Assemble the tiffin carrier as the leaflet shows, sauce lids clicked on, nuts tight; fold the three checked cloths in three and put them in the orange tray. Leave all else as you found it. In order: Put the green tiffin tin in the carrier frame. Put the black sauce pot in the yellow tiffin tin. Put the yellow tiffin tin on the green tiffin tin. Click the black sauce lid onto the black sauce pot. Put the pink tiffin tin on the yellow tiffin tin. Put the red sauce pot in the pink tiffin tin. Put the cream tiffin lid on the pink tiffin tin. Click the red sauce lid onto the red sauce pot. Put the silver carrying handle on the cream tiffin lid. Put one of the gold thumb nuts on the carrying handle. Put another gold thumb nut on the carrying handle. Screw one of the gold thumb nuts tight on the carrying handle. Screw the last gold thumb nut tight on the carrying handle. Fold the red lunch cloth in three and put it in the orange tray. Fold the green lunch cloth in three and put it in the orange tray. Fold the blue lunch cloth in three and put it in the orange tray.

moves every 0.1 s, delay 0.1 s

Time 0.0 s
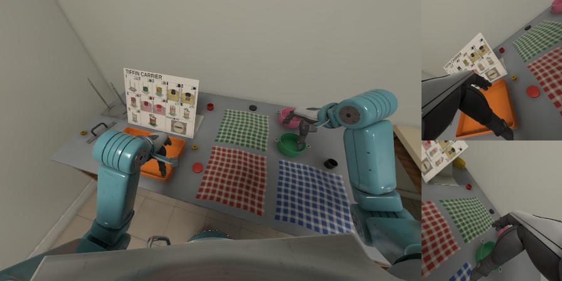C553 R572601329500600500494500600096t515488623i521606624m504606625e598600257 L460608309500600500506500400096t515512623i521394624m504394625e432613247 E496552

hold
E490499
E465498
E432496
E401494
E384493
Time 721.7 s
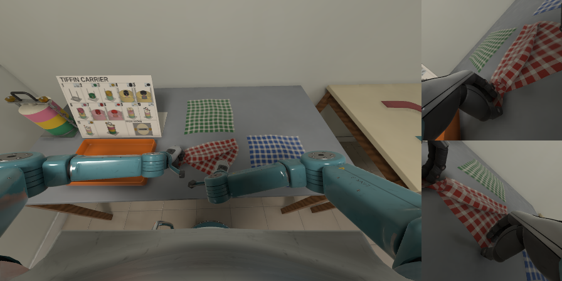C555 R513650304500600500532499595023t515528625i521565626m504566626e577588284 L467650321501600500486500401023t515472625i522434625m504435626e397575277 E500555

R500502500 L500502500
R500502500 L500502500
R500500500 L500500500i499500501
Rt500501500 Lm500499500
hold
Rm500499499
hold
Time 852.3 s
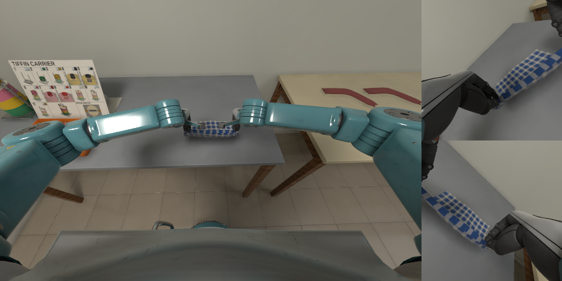C555 R526616345500600500504500600000t513548621i520554625m504552624e594559294 L474617345500600500505500400000t516453622i522442626m505450623e407567291 E500555

R500475502 L500476502e499486506
R500475501 L500476501
R500475502 L500475502
R500476501 L500475502
R500475501 L500475501
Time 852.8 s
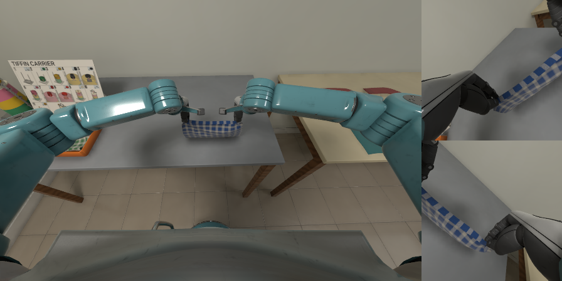C555 R526603346500600500504500600000t513548621i520554625m504552624e595552296 L474604346500600500505500400000t516453622i522442626m505450623e407560294 E500555

R500476501 L500476501
R500476501502500500500 L500476501501500500500
R500477499505500500500e503487500 L500476499505501500500
R501476499508499500500 L500476498508501500500
R500477498509499499500 L500477498509501501500
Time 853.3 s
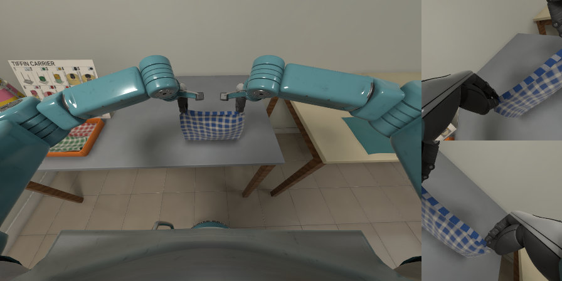C555 R526589346500600505503495600000t513548621i520554625m504552624e596545296 L474590346500600505504505400000t516454622i522442626m505450623e406554295 E500555

R500479498509499500500i499481491 L500478498508501501500
R500479498509499500500 L500478498509501500500e495490500
R500478498509499500500m501493496 L500478498509502500500
R500477497509500500500 L500478498509502500500
R500479498508500500500 L500479498508501500500
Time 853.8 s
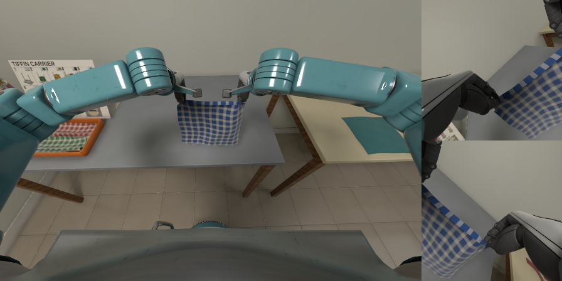C555 R526577346500598522501478598000t513550621i522552625m504552624e598541295 L474578346500598521502521402000t516454622i522442626m505450623e404550295 E500555

R500481498508499499500 L500481498508501500500
R500483498507499499500 L500483498507501501500
R500487499505500500500e503492499 L500487499505501500500
R500492500503500500500 L500491499504501500500
R500496500502500500500 L499495500
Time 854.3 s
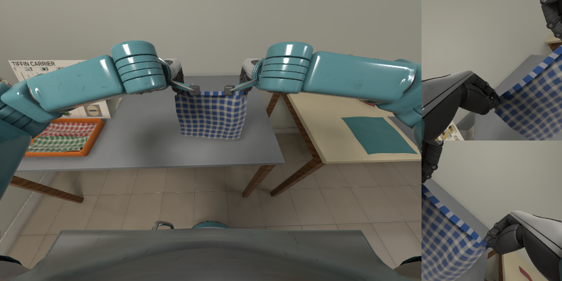C555 R526569345500595533501467595000t513550621i522551624m504552624e599539295 L475569345500595532500532405000t516454622i522442626m505450623e403548295 E500555

hold
hold
hold
hold
hold
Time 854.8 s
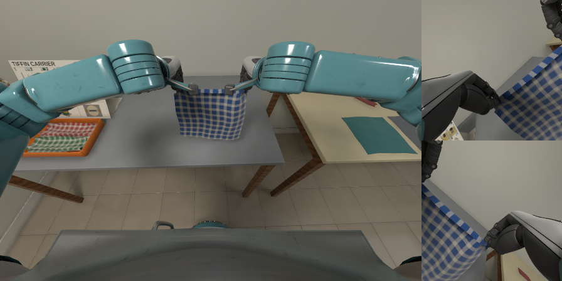C555 R526568345500594534501466594000t513550621i522551624m504553624e599538295 L474568345500594534500534406000t516454622i522443626m505450623e403548295 E500555

hold
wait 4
B500501500
B500505500
L500500500 B500511500
B500518500
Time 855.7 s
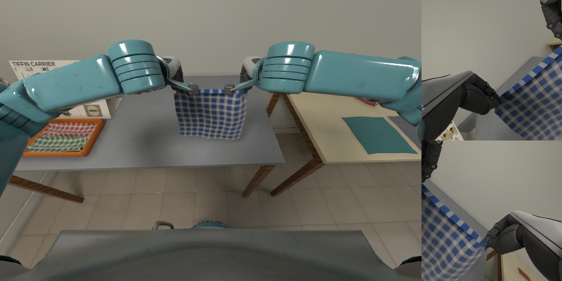C555 R526568345500594534501466594000t513550621i522551624m504553624e598538295 L474568345500594534500534406000t516454622i522443626m505450623e402548295 E500555

B500524500
B500529501
B500534501
B500540500
B500545500
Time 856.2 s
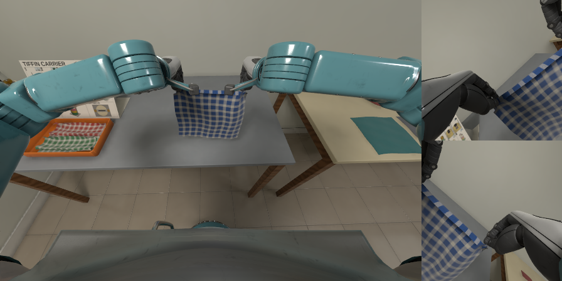C555 R524569347500594534501466594000t513551620i522548623m504553624e596539296 L472569347500594534499534406000t516454622i522443626m505450623e400549297 E500555

B500549501
B500553501
B500557501
B501560501
B501563501
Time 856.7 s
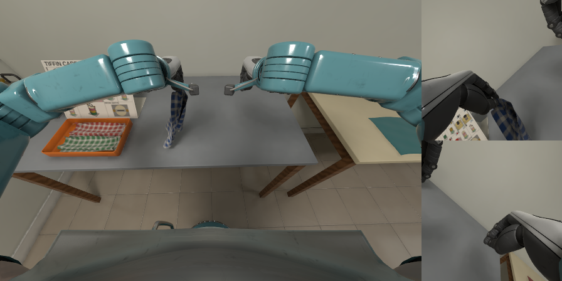C555 R521566347500594534501466594000t513551620i522548623m504553624e590536296 L469566347500594534499534406000t516454622i522442626m505450623e394545297 E500555

R499500500 B500566501
Rt504512493i499492496m501494497 B500569501
Rt503504497i500497499m500497499 B500571501
Rt501496500i500502501m500500501 B500571501
Rt500492502i500505503m499502501 B500572501
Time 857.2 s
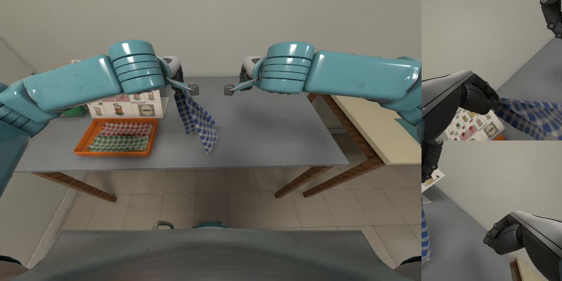C555 R519569346501594534501466594000t513550620i523548623m504553624e587540296 L467570347500594534499534406000t516454622i522442626m505450623e392549297 E500555

B500572500
B500572500
B500571501
Rt502509497i499493497m501496499 B501570501
Rt503520491i498486493m501492497 B501568501
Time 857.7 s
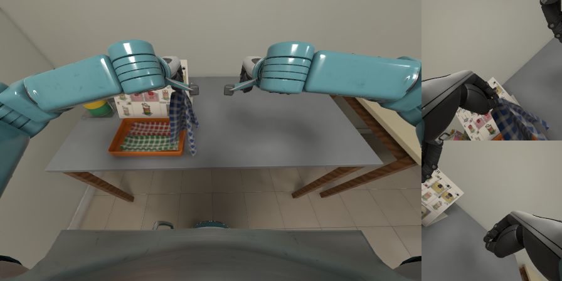C555 R524567343500594534500466594000t513543622i523553626m503555625e597537293 L472567343500594534500534406000t516454622i522442626m505450623e401546293 E500555

Rt504525487i498483490m501491495 B500566501
Rt503516493i498490495m501495497 B500563501
Rt502505497i500498499m501497498 B500560501
Rt503497501i503503502m501499500 B500557501
Rt501492502i501506503m500501501 B500553501
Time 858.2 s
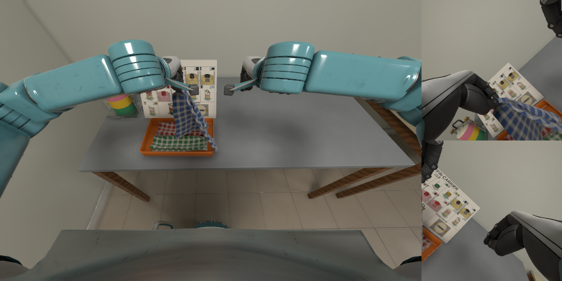C555 R520568344500594534500466594000t513550620i523547623m503554625e590538295 L468568344500594534500534406000t516454622i522442626m505450623e394548293 E500555

Rt500493502 B500549500
Ri501504502 B500544500
B500539501
Rt502509497i499493497m500496498 B500534501
Rt504520491i498485492m501492496 B500528500
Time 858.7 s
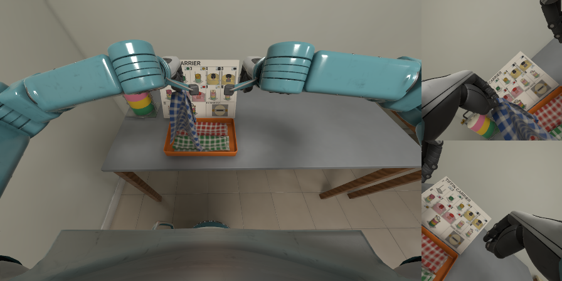C555 R527565351501594534502466594000t513543621i524553626m503555626e597536300 L475566352501594534499534406000t516454622i522442626m505450623e402545303 E500555

Rt504525488i497483491m501491495 B500523500
Rt503515494i497492496m501495497 B500517500
Rt501503499i499501500m501497498 B500511500
Rt502495502i503504503m501499500 B500505500
Rt500490503i501507504m501500501
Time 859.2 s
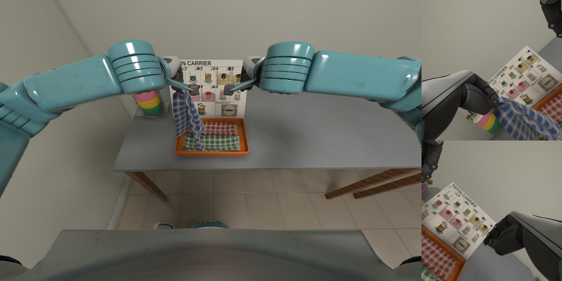C555 R529565346500594534500466594000t513552619i522546623m503554625e602535296 L477565346500594534500534406000t516454622i522442626m505450623e406545295 E500555

Rt499490503
Rt499491502i501505502
hold
hold
Rt499495501i501503501
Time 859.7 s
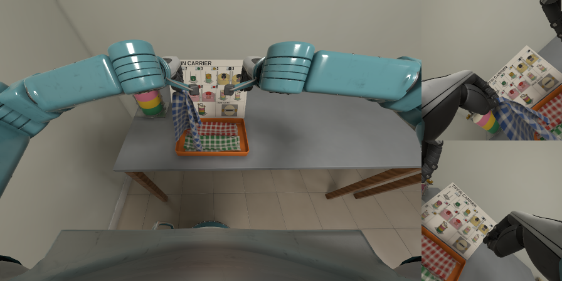C554 R523566346500594534500466594000t513547620i523550626m504554626e595536296 L471566346500594534500534406000t516454622i522442626m505450623e400545296 E500555

Rt501505498i500496498m500497498
Rt503517493i498488494m500494496
Rt504525488i497483491m500491495
Rt503518492i498490494m500493496
Rt500486504i502506503m500500501
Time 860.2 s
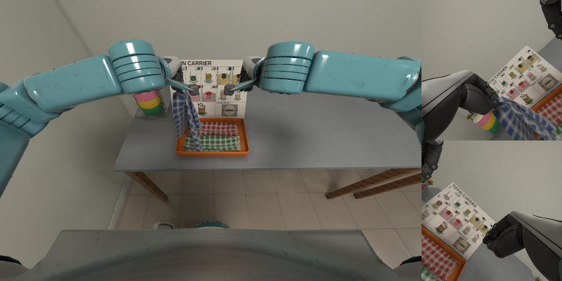C554 R523566346500594534500466594000t512549619i522547623m503553625e596536296 L471566346500594534500534406000t516454622i522442626m505450623e400545296 E500555

Rt502491504m501497501
Rt500491503
Rt500496501i499501500
Rt501499501i499499500
Ri499499500
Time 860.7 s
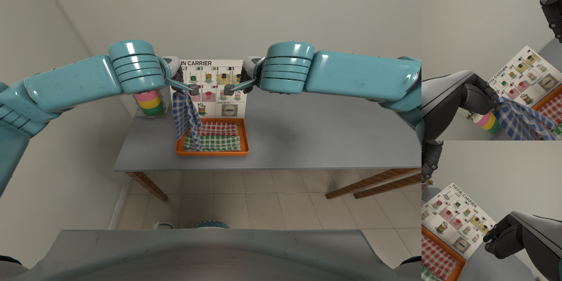C554 R523566346500594534500466594000t512540622i524552626m503551626e595536296 L471566346500594534500534406000t516454622i522442626m505450623e400545296 E500555

Rt502500501
Rt501501501i499499500
Rt501502501
Ri499499500
Rt501502499i499498499m501499499
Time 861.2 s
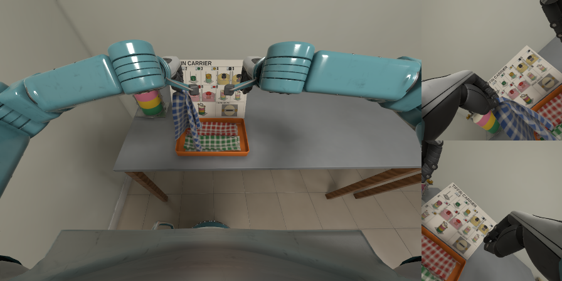C554 R523566346500594534500466594000t514540624i522551626m504551626e595536296 L471566346500594534500534406000t516454622i522442626m505450623e400545296 E500555

Rt503512495i498490496m501495497
Rt503518492i498487494m501493496
Rt503513496i499493497m500496498
Rt502503499i501501500m500499500
Rt502501499i501502500m500501500
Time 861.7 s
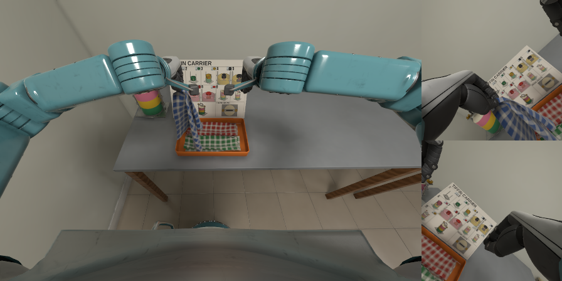C554 R523566346500594534500466594000t513541623i521547624m504549624e595536296 L471566346500594534500534406000t516454622i522442626m505450623e400545296 E500555

hold
Ri500499500
Rm500499500
Rt501502500
hold
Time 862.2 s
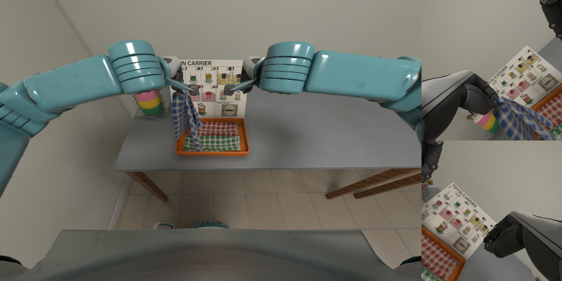C554 R523566346500594534500466594000t514541623i522550626m504550625e595536296 L471566346500594534500534406000t516454622i522442626m505450623e400545296 E500555

hold
hold
hold
hold
Ri499498499
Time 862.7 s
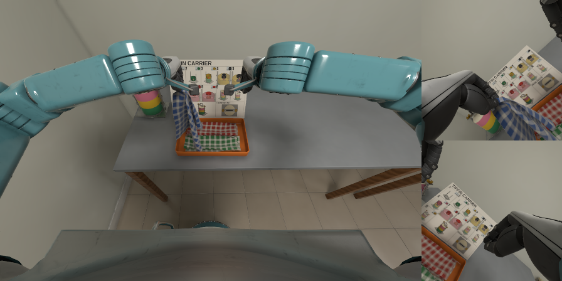C554 R523566346500594534500466594000t514541623i522550626m504550625e595536296 L471566346500594534500534406000t516454622i522442626m505450623e400545296 E500555

hold
hold
R503502499t501498500i500503500m500504500 L500498500
R506505499499500500500t501490501i501512501m500512501 L500496500
R510509498498499500500t501485501i500516501m500516502 L500492501
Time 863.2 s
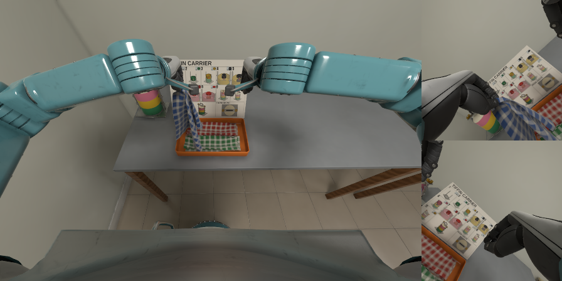C554 R524567346500594534500466594000t514538624i522553625m504554625e597536296 L471565346500594534500534406000t516454622i522442626m505450623e400545296 E500555

R513512498497499500500i499515500m500513500 L500490501
R516515497497499500500i499509499m500509499 L501488501
R518516496497499500500 L501487502
R519517496497499500500i500502500 L500486502
R519517497496499500500 L500486502
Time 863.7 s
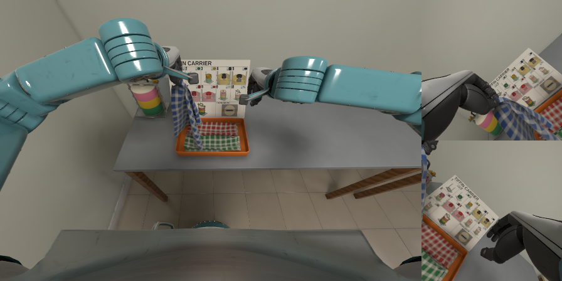C554 R531573344500596529498471596027t515526624i521568625m504568625e603539291 L471559347500594534500534406000t516454622i522442626m505450623e401543297 E500555

R519517496496499500500t500499500 L500486502
R519517496496499500500 L500486502501500500500
R519517496497499500500 L500487502502500500500
R519517497497499500500 L500487503503501500500
R519517497496499500500e515499484 L500486503503501500500
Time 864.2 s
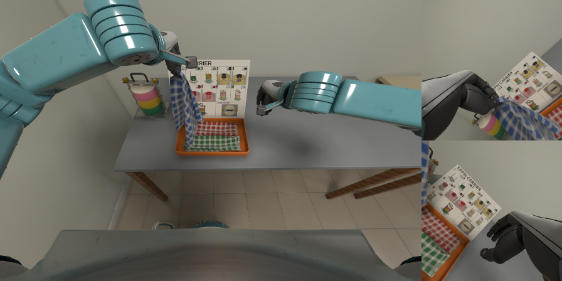C554 R541582342499597523496477597028t515525624i521569625m504569625e611542283 L471552348500593536500536407000t516454622i522442626m505450623e401539298 E500555

R519517497496499500500 L500486503503500500500
R519517497497499500500 L500487502503500500500
R519518496497499500500 L500487503503501500500
R517515496497499500500 L500488503e500492500
R514513497497499500500 L500490502502500500500e500492500
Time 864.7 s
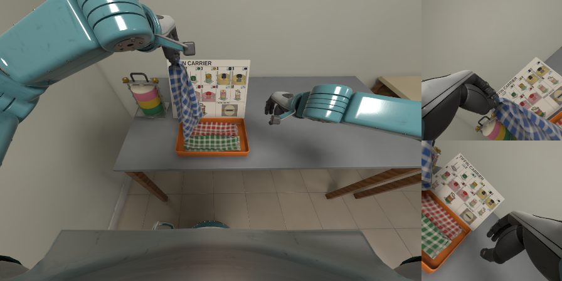C554 R552592340499599517494483598028t515525624i521569625m504569625e619544273 L471544350501591541498541409000t516454622i522442626m505450623e402535298 E500555

R511510498497499499500 L500492502502500500500
R508507498 L500494501
R504504499
L500499500
hold
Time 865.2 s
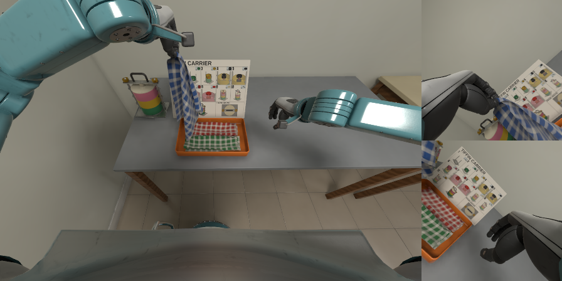C554 R555596339499599514493486599028t515525624i521569625m504569625e621544271 L471542351501591542499542409000t516454622i522442626m505450623e402534298 E500555

hold
hold
hold
hold
hold
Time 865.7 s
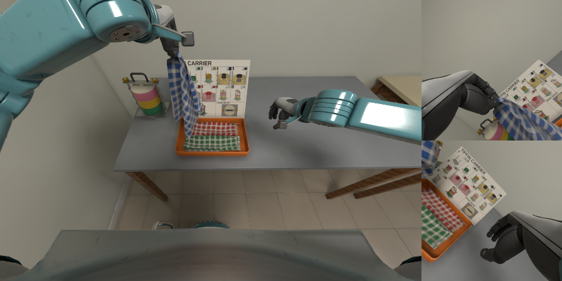C554 R556596339499599514493486599028t515525624i521569625m504569625e621544271 L471542351501591542498542409000t516454622i522442626m505450623e402534298 E500555

hold
hold
hold
hold
hold
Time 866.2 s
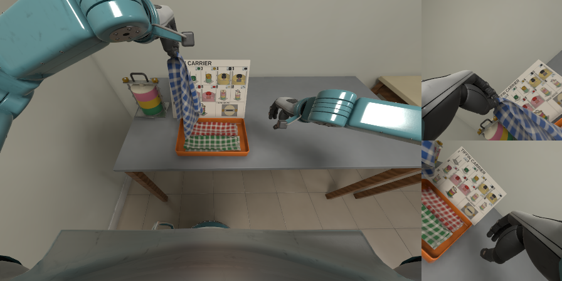C554 R555596339499599514493486599028t515525624i521569625m504569625e621544271 L471542351501591542498542409000t516454622i522442626m505450623e402534298 E500555

hold
hold
hold
hold
hold
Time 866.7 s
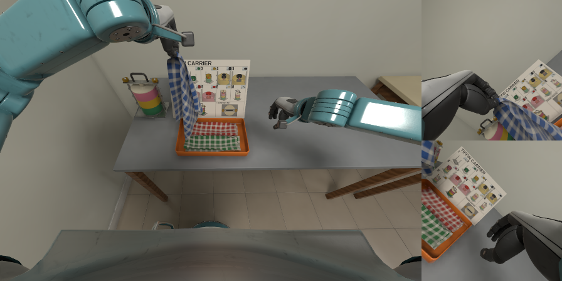C554 R555596339499599514493486599028t515525624i521569625m504569625e621544271 L471542351501591542498542409000t516454622i522442626m505450623e402534298 E500555

hold
hold
hold
hold
hold
